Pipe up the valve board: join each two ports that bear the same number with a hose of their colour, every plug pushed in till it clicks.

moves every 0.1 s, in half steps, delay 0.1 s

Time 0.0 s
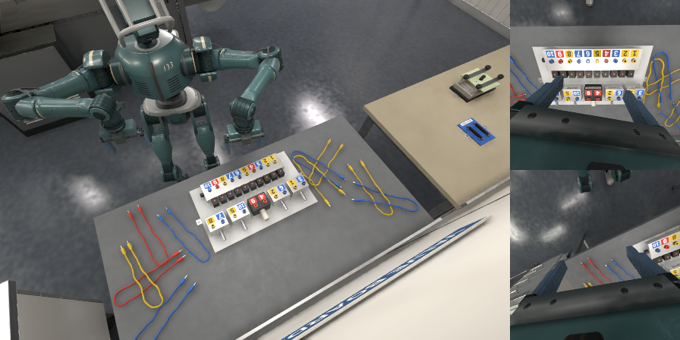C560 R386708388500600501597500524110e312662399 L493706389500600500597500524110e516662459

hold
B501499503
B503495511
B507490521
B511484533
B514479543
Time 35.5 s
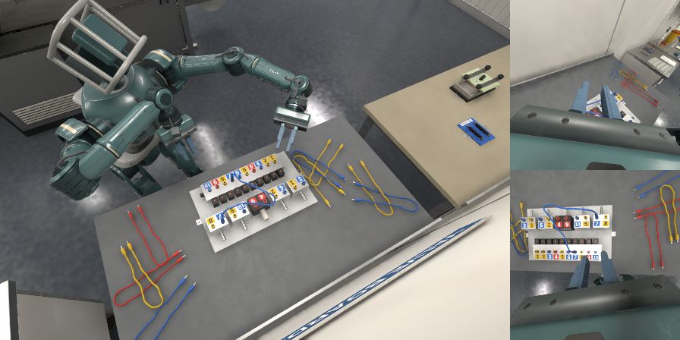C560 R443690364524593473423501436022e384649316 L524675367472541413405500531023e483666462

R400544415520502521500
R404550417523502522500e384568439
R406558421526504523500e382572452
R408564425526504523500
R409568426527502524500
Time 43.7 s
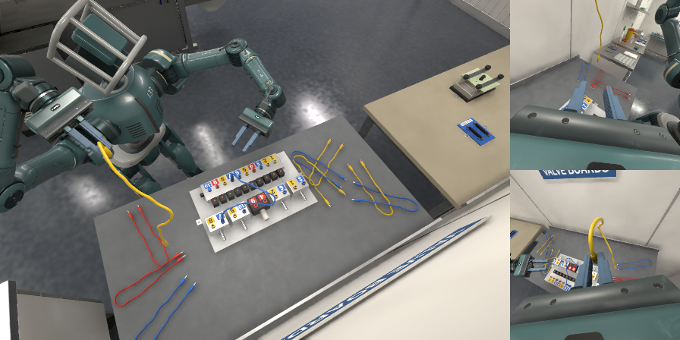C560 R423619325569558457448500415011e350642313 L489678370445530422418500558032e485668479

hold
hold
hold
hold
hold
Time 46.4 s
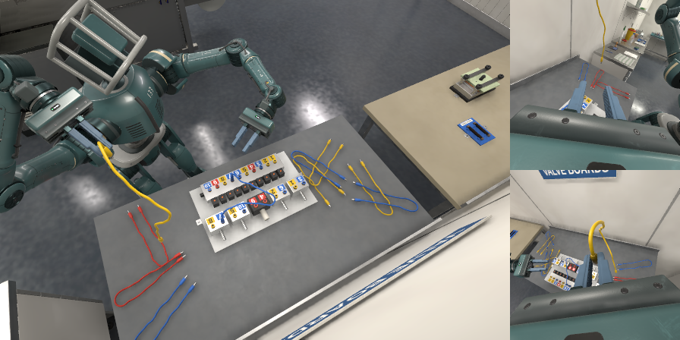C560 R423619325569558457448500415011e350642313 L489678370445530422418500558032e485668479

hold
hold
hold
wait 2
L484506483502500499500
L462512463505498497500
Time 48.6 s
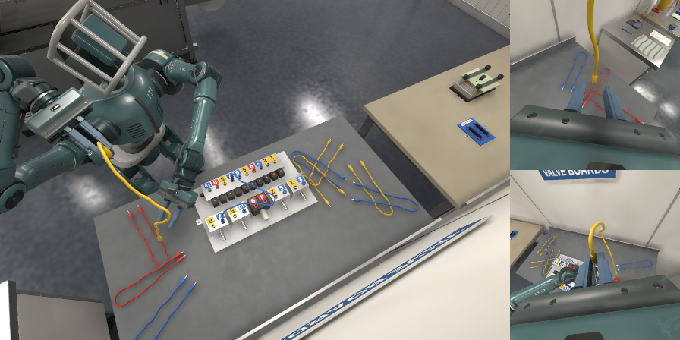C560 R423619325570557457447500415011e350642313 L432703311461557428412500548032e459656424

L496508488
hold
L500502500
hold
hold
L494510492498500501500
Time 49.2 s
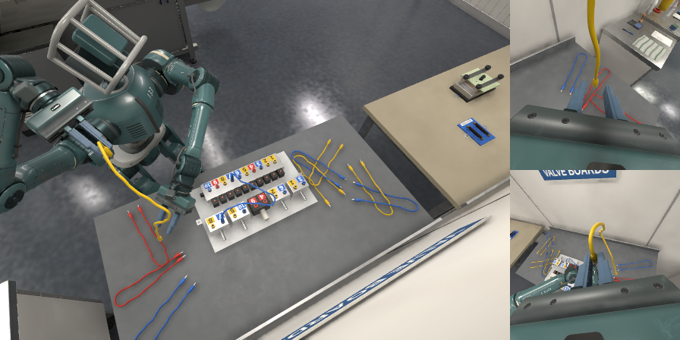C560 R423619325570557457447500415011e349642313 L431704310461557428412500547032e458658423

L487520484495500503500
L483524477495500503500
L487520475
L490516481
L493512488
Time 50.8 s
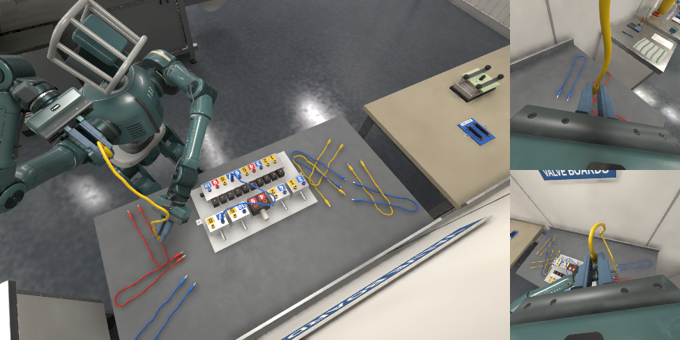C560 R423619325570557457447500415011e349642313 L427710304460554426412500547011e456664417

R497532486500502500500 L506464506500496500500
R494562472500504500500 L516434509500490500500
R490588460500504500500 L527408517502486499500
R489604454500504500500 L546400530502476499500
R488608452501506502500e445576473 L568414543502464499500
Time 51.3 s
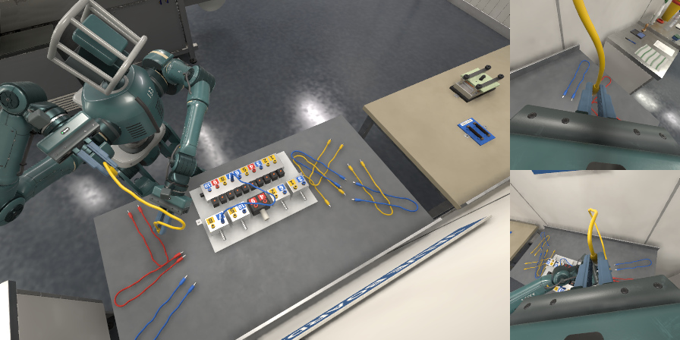C560 R422633319569557455445500416011e345651308 L432695307466555423408500540011e455655421

R489610454501506502500e440576482 L585440557502452499500
R491608453500506500500 L596468565504448500500
R490610451500506500500 L597502566504446500500
R489610449502506499500 L596532565504448500500
R488608452503506501500 L578564553502458499500
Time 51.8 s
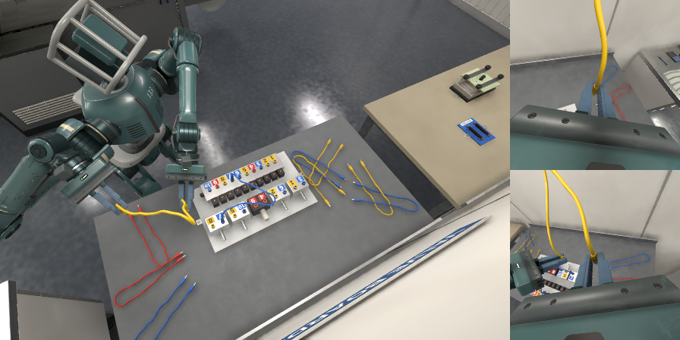C560 R419665305566557451441500420011e327676304 L457687324506557418400499493011e444629438

R489604454500504500500 L549594533502472499500
R491588462500504500500 L524614515502486499500
R495562473 L509618504
R497534486500502500500 L501618502
L498616501e535558459
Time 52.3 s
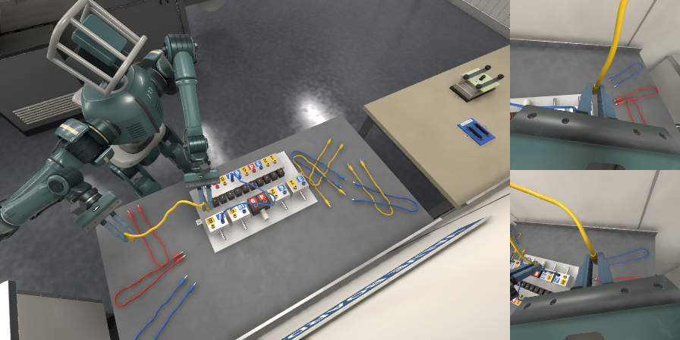C560 R417684297565557450438501421011e317686307 L464711329517557420402500480011e442632432

R499502498 L497612499e545568465
L499606498e552574474
L500586500e548568484
L500560500e538554491
L500534500e524532498
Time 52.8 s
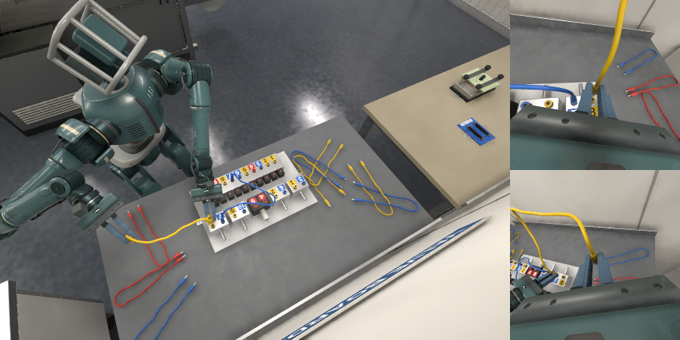C560 R417685296565557450438500421011e316687308 L464737329517557420402500480011e453649424

L500516500e514518501
hold
L500500500
hold
hold
L497504499498500501500
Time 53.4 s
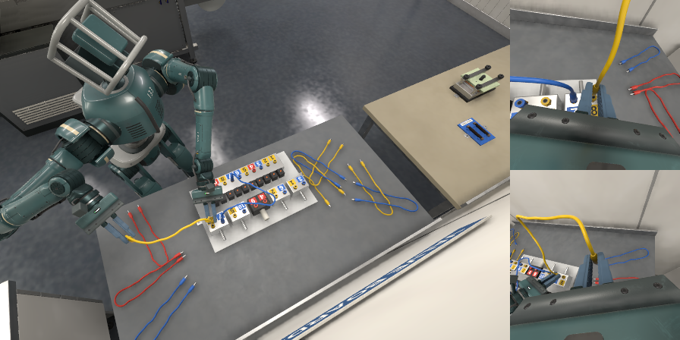C560 R417685296565557449438500421011e316687308 L464741328517557420402500480011e457654424

L494510497e511516499
L494514497e513518500
L499514498e512518501
L500516500e513518502
L500518500e514522501
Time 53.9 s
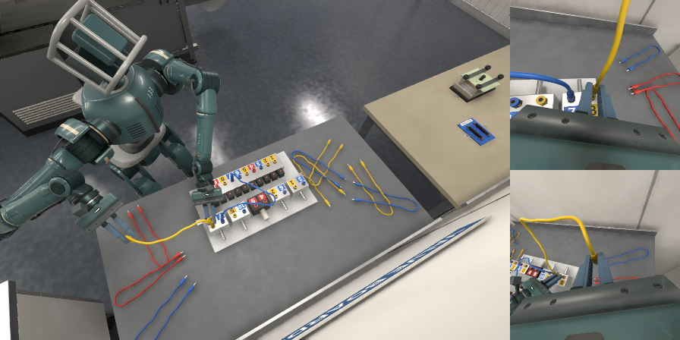C560 R416685296565557450438500421011e316687308 L463744328516557419402500480011e459657423

L500522500501500502500e513522500
L500528500e510524497
L500534500503500501500e506526494
L500538500505500502500e505528493
L500542500508500502500e505528493
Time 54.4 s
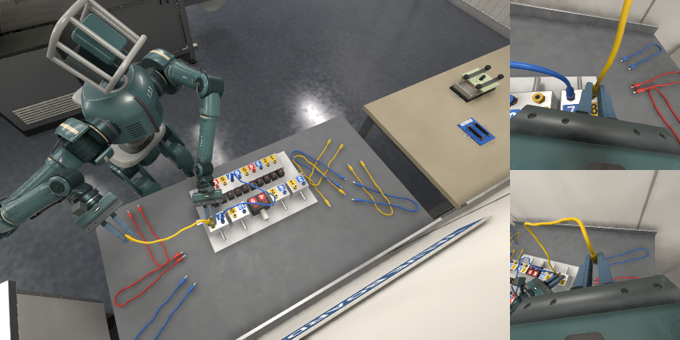C560 R416685297565557449438500421011e316687308 L463747328517556419402500480011e462662424

L500540500e505526493
L500548500e505530493
L502550499e504532491
L502540499e505522497
L500524500509500504500e503508501
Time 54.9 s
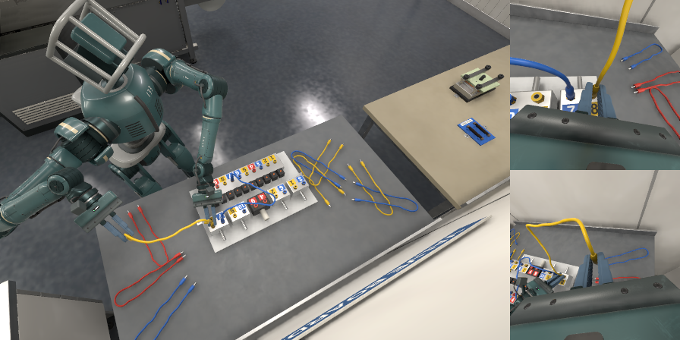C560 R416684297565557449438500421011e316687308 L463747328517555418402500480011e465666425

L501510502506500503500e505502504
L501498502504500503500e503496505
L501496502e501496502
hold
hold
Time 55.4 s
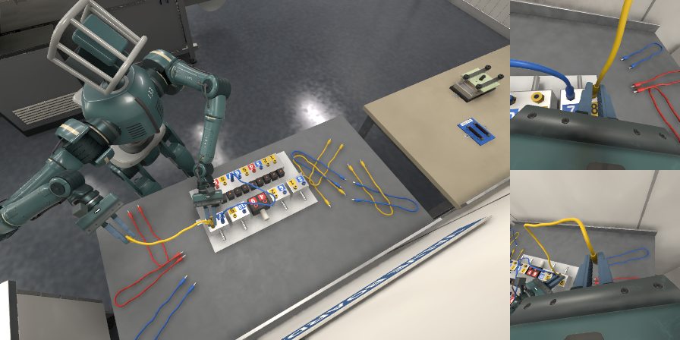C560 R417685296565557450438500421011e316687308 L463747328516557419402499480011e467667427

hold
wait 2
L501498502500500500512
L500498504
L498492513
L495482521502500499500
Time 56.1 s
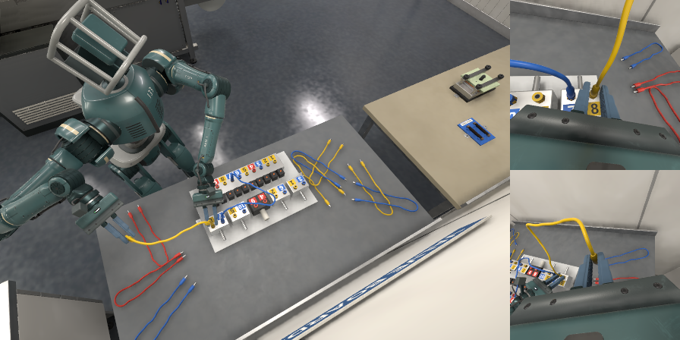C560 R417685297565557449438500421011e316687308 L463747328516557419402499480023e467666427

L494464528504500500500
R502500504 L495448530510500502500
R512498523500502500500 L497428524517500502500
R524498546500504500500 L500418516524502503500
R529498555 L506424511522504504500
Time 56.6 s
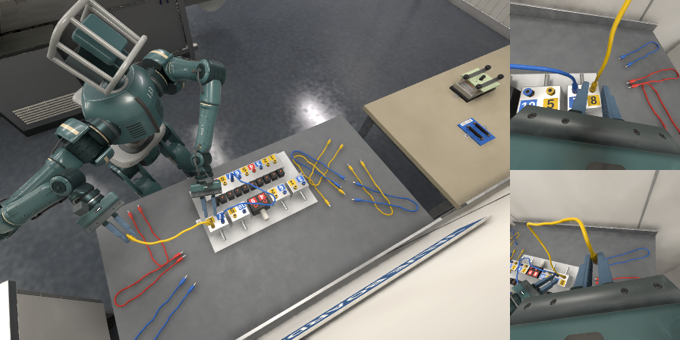C560 R418685298564557449438501422011e317686307 L462736335516562423402500480023e461651431

R528500553500502500500 L509436509515506503500
R527500551500502500500 L510446506511506503500
R527498551500504500500e554458487 L510448506510506502500e461470507
R534498564500504500500e573444488 L514438509514508501500e479474520
R549496587500504500500e609424492 L524412515519512501500e492472532
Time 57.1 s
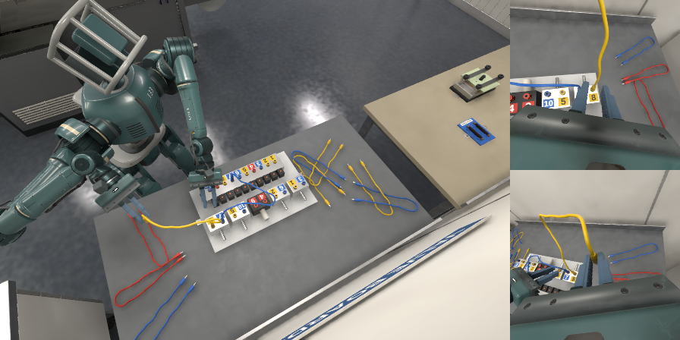C560 R425685312563557447436500423011e330677302 L464719337510573432401500485023e441633430

R560498608500506500500e645412504 L535390520520516503500e514476543
R562496616500506500500e661408525 L542384528517520502500e544490553
R564496620500506500500e660412549 L554392537509524500500e577508568
R564496620500506500500e637398579 L568408547496530500500e606530584
R564496620500506500500e615392604 L580428557481538503500e622556598
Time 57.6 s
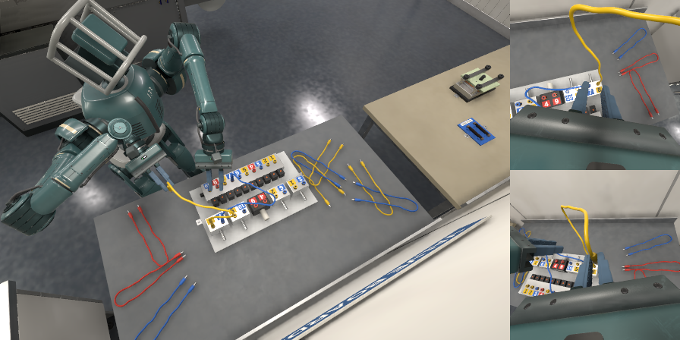C560 R441684342560557444431500427011e373650311 L475690344499581442400500503023e454631447

R563496618500506500500e596400621 L588450567471540504500e619576600
R563498618500504500500e592426626 L587466569464542508500e603588590
R563500618500504500500e581444631 L585474570461542512500e581594568
R561516610502504499500e577472624 L582476569461542516500
R557546594500504500500e579504605 L579478567464540517500
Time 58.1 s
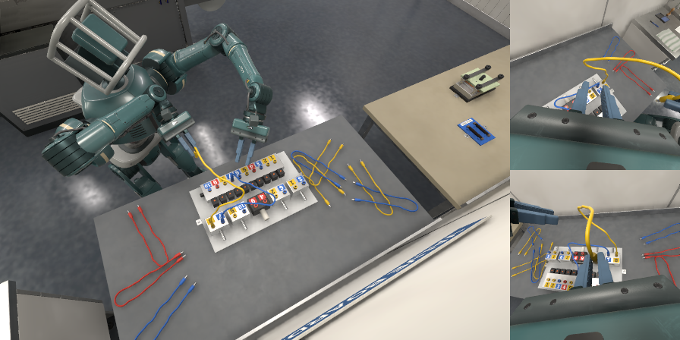C560 R456683370556557440427500431011e392633337 L495679359473564428406499535023e476648466

R547582568500504500500e580530578 L567480557470534516500
R534610530e567544546 L547488541477524512500
R518622500 L523492522486516508500
R510626485 L506496506
R508624482 L500498500
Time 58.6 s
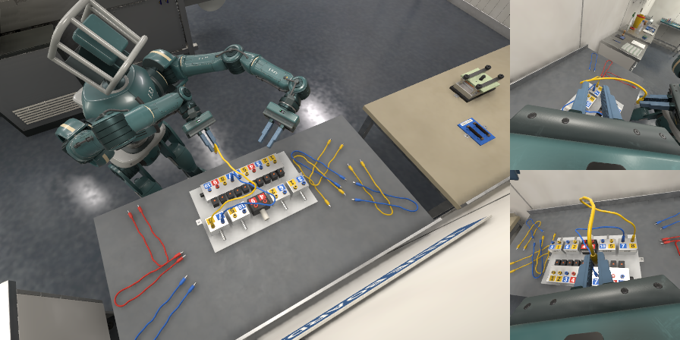C560 R467705384554557438425500434011e410640355 L510675373447541426419500558023e483665462

R509622484e547572500
R508620485
R508616485
R507600487e531578495
R504570491e521570484
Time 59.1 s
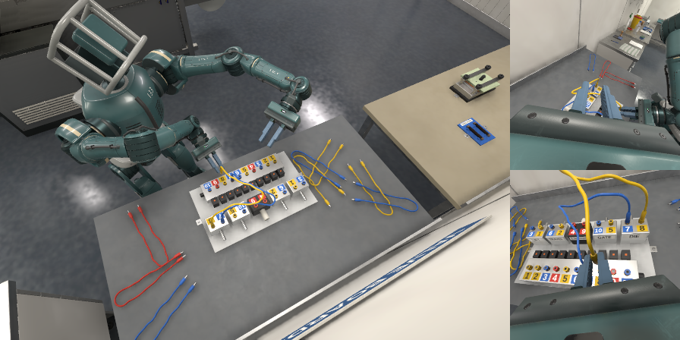C560 R469739379554557439425500433011e424662356 L510675373446541426419500559023e483665461

R502542495e510542490
R500518496
R500506500
hold
hold
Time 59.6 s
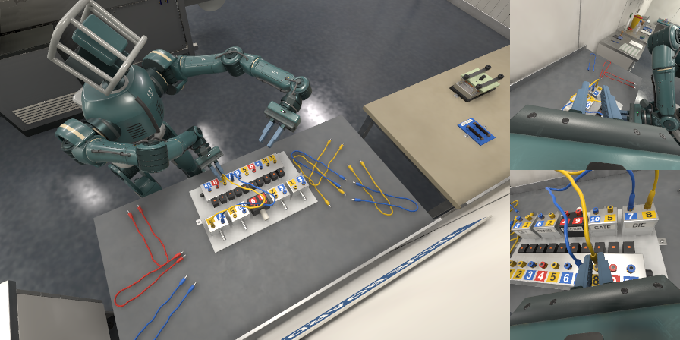C560 R469747378555557439425500433011e425668355 L510675373446541426419500559023e483665461

R500500500
hold
R503502501
R505506504
R506512506498500501500
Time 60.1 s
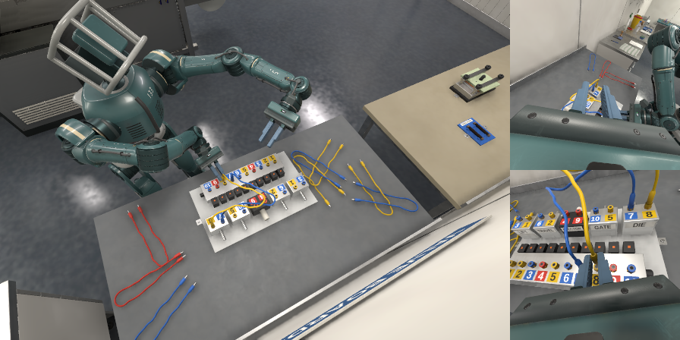C560 R469747378555557439425500433011e425668355 L510675373446541426419500559023e483665461

R504514503e505520502
R502516499e504526491
R499518498e504532491
R500520500e504530495
R500524500e504524498
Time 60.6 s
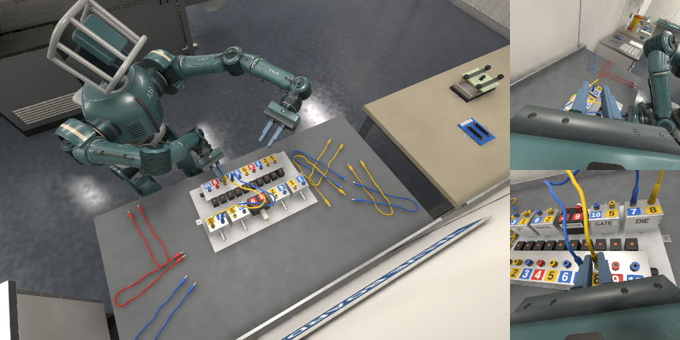C560 R470751379554557438425499433011e427673355 L510675373446541426419500559023e483665461

R500532500504500503500e504520503
R502536499e503520496
R502542499506500506500
R502544499508498507500
R502542499e499532485
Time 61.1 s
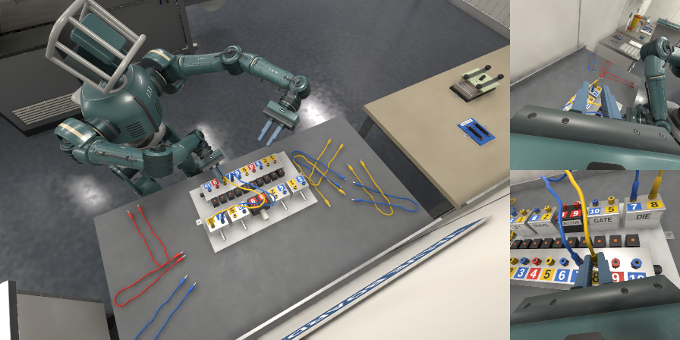C560 R470754379555555437425500434011e427677355 L509674373446541426419501559023e483664461

R502546499e498540479
R502544499e498534483 L507504496501500502500
R502530499508498511500
R502516499507498510500
R500502500506498506500
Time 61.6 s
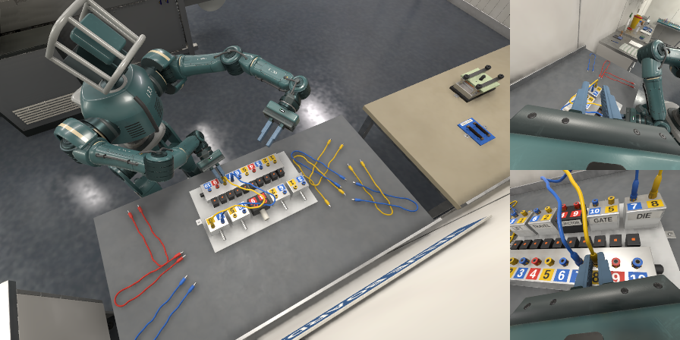C560 R470755379556554437425500434011e427681353 L509675373446541426419500559023e483665461

R500494500
hold
hold
hold
hold
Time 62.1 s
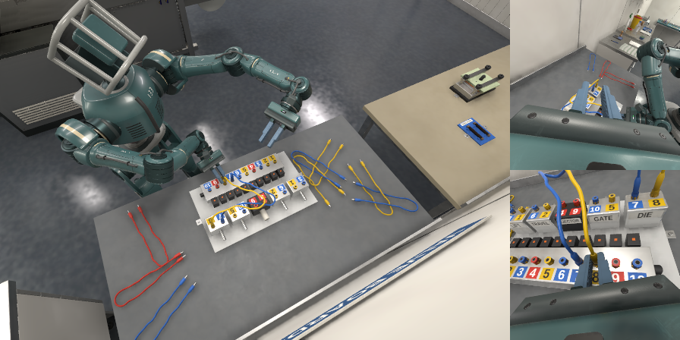C560 R470755379555557439426500433011e427680352 L510675373446541426419500559023e483665461

hold
R500496500497500499512
R499496503
R491490509
R483484518502500499500
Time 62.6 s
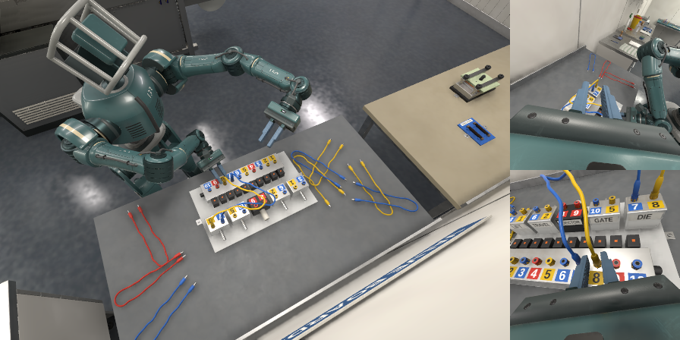C560 R470753379555557438425499433023e427679352 L510675373446541426419500559023e483665461

R477466526505500502500
R477448528508500507500
R480428526513502511500
R484410522516504514500e479442477
R487392518518508517500e470414486
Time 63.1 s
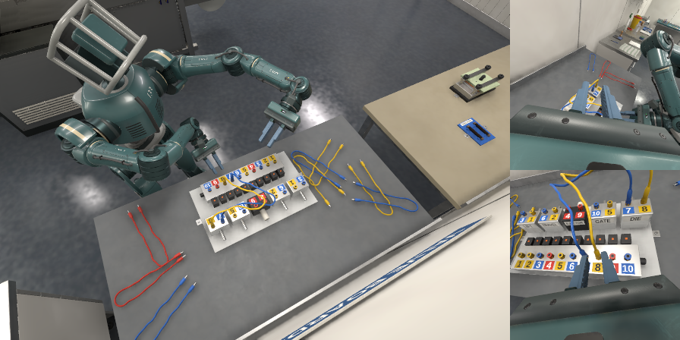C560 R465738386550566443425501434023e424670350 L510675373446541426419500559023e483665461

R486380516518514517500e462394500
R485372519519520515500e456394507
R484372517521522514500e452402512
R484372513521524514500e447410515
R484374504521526514500e443418512
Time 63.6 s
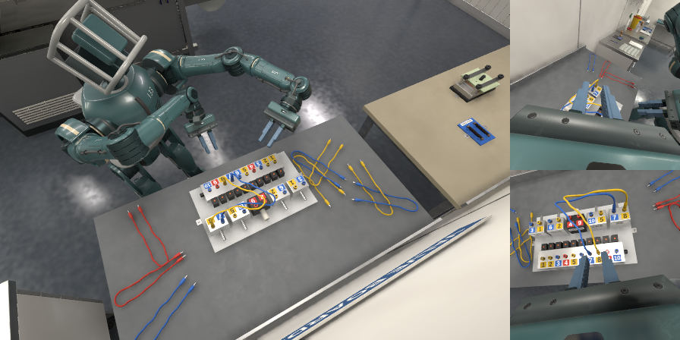C560 R461708390533579449416500446023e415649350 L510675373446541426419500559023e483665461

R476392472523530513500e440438485
R470416432524532512500e430452454
R467458395525532509500e430478424
R469490378522528507500
R470510371519526506500
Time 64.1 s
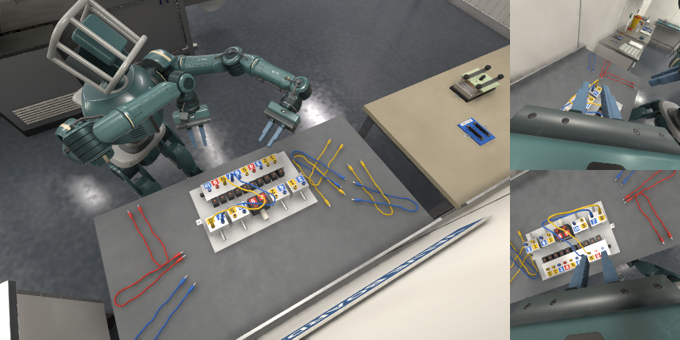C560 R455687375513591461404501470023e399634343 L510675373446541426419500559023e483665461

R470514371519526506500
R471514373518526504500
R471516373518526504500
R472524375519528501500
R473532376522528499500
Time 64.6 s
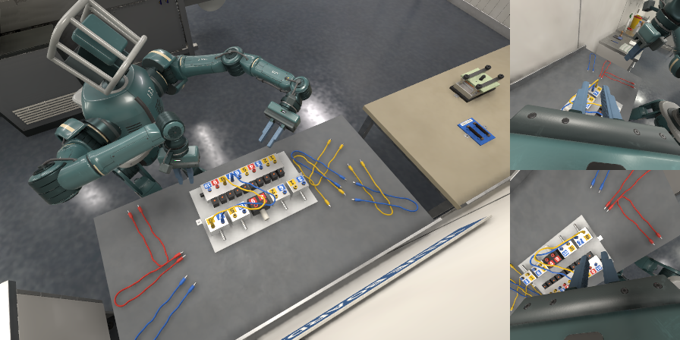C560 R447691341502597476400500493023e382643319 L510675373446541426419500559023e483665461

R474542383525528500500e439550449
R476550386527530499500e445552457
R478562391529530496500e450556461
R480570395530530493500
R482576398529530491500
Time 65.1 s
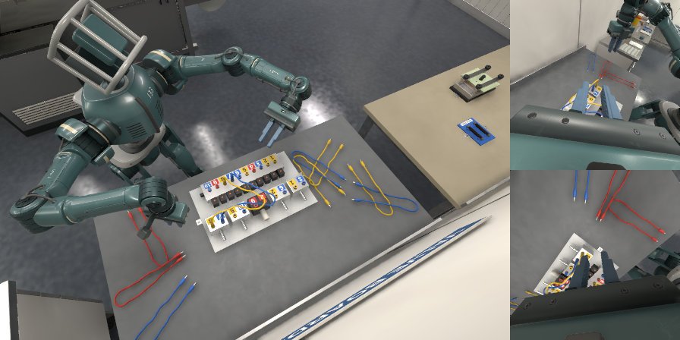C560 R440704311500600501402500520023e367657306 L510675373446541426419500559023e483665461

R484580402529532491500
R486584406530532488500
R487588412529530487500
R489598424526528486500
R494606442522524486500
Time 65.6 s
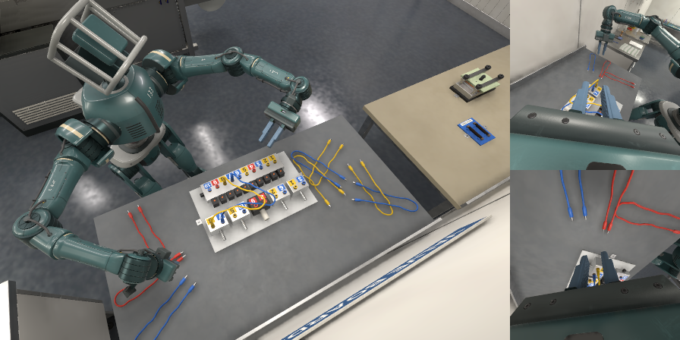C560 R436726286514596526411500547023e359673300 L510675373446541426419500559023e483665461

R498614462518520488500
R501614481513514491500
R503596494508510494500
R502570499506508494500
R503540501
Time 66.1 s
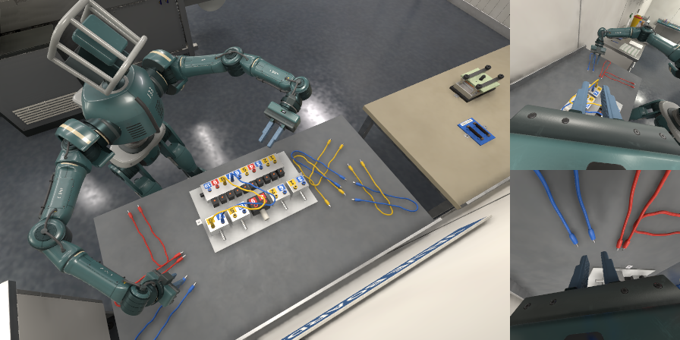C560 R435753279526590536419500559023e359686298 L510675373446541426419500559023e483665461

R500518500
hold
R500502500
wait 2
R500518500502498499500
R500536500504496498500
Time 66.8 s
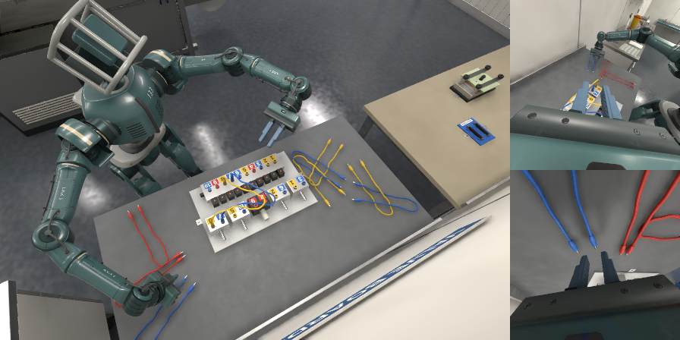C560 R436758279527589536420500560023e360689298 L510675373446541426419500559023e483665461

R500548500504496498500
R502548499
R500536500501498497500
R500522500
R499510498500500500500
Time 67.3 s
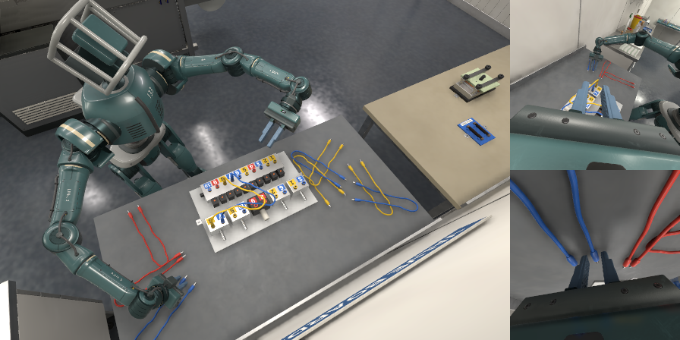C560 R435768280528588539418500557023e363694299 L510675373446541426419500559023e483665461

hold
hold
R500502500500500500477 L500500500500500500509
hold
hold
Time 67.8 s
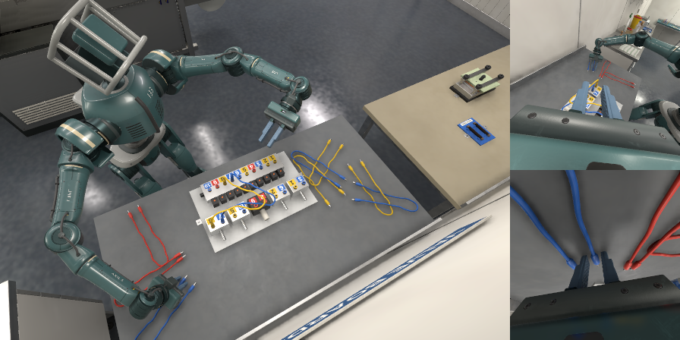C560 R435769279527588539418500557015e363694299 L510675373446541426419500559029e483665461

hold
hold
hold
R503494501
R503478501
R499458503496496502500
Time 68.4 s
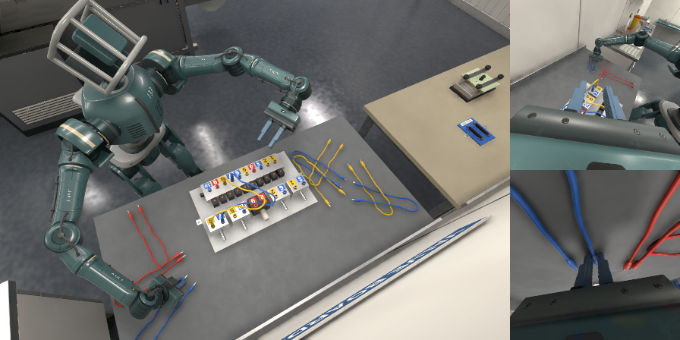C560 R436767280527588539418500557011e363694299 L510675373446541426419500559032e483665461

R493440508493492504500
R489428517487484509500 L500500500
R485426524480478513500
R483428527474472514500e480450501
R480426531471468513500e483450502
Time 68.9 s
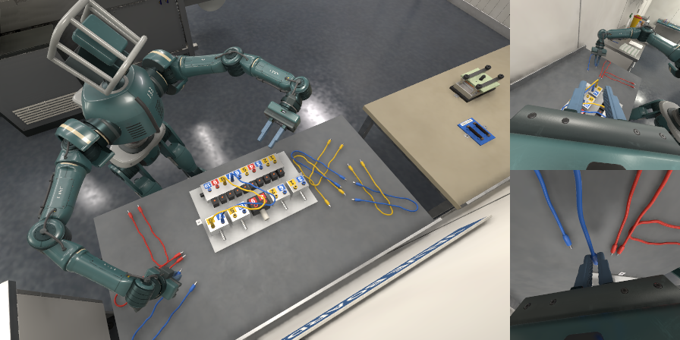C560 R433751283517594531411500546011e358686298 L510675373446541426419500559032e483665461

R481422533469466514500
R481418533466466513500
R481414533464464510500
R482410534463462506500
R483406536462460505500
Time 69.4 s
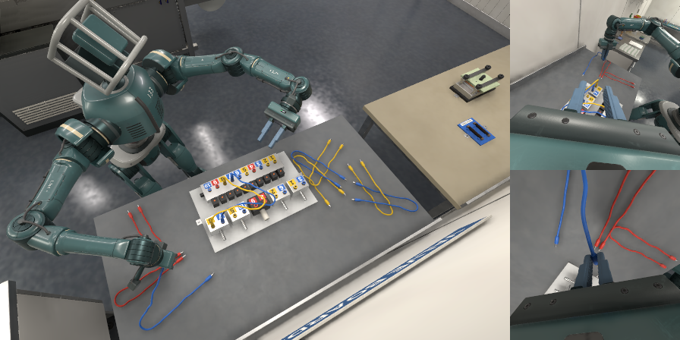C560 R429730292501600504401501516011e354674299 L510675373446541426419500559032e483665461

R485400535459460504500
R486396537459460499500e483458511
R488392541460460497500e482456512
R486388542460460494500e482460514
R489384542463460490500e482466514
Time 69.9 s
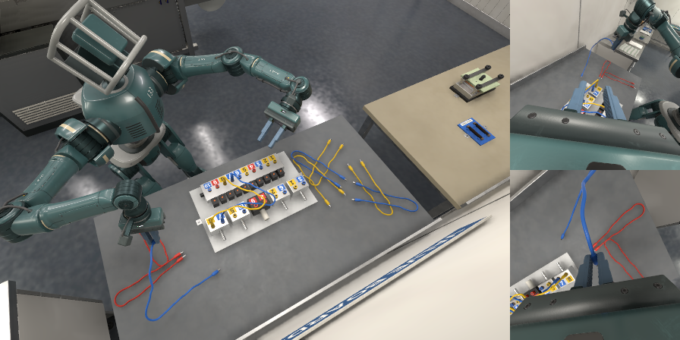C560 R425703302507595468402500479011e349664302 L510675373446541426419500559032e483665461

R490382544467462488500e482464517
R489378547468464487500
R490378549470466486500 L489500497498504501500
R491376550475466486500 L473504492495510503500
R492376549478468484500e487460523 L450510483494518506500
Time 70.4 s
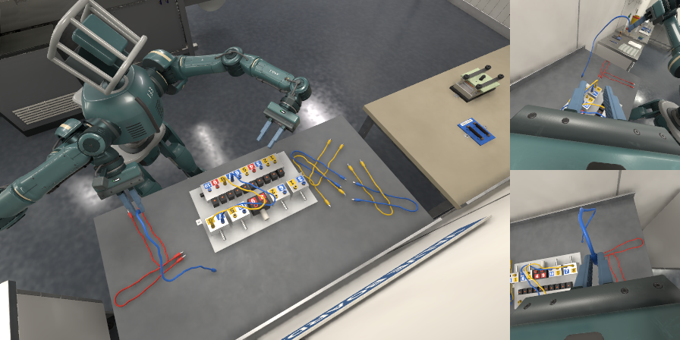C560 R422668315534578448416500445011e344653307 L507675372443539428421500562032e483665461

R492374549477468483500e485460524 L431514478491526509500
R491374550479468482500e487462523 L430512479491526509500
R491374550481468481500e490466524 L449508484492518506500
R492378552482468480500e490468524 L473504492496510505500
R492380552482470478500 L489504497
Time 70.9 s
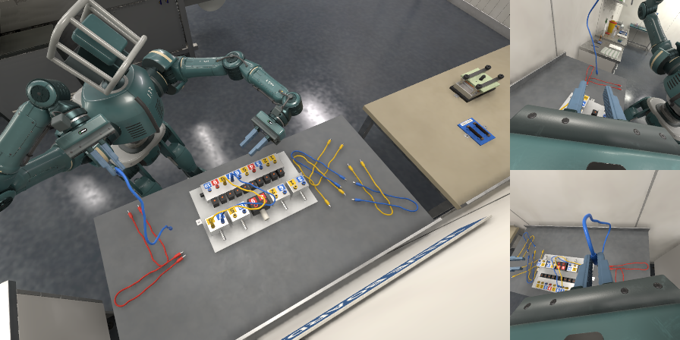C560 R420638327558563448433500425011e342645312 L494678368430531436433500574032e483668459

R491398543485474481500 L497500499
R494428531491482487500
R498460517496490493500
R501484506498496496500
hold
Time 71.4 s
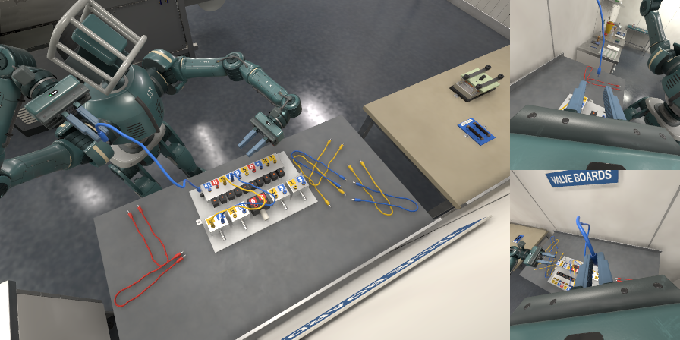C560 R419618335573551455447500415011e341639317 L493678367429530437434500575032e483669459

hold
hold
hold
hold
hold
